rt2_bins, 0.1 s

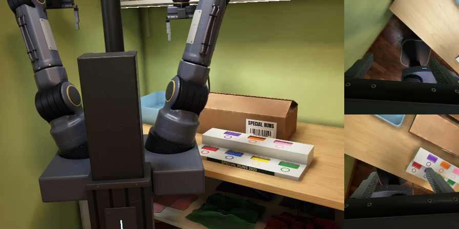R 414 -219 447, 6 -1 -100, -8 -100 0, 94. L 457 265 504, 0 0 -100, 0 -100 0, 110. Base. Camera -997 -123 565, 95 -3 -30, -4 -100 -4

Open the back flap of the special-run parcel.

0 130 115 115 127 122 121 129 128 128 128 128 128 128 0 128 128 128
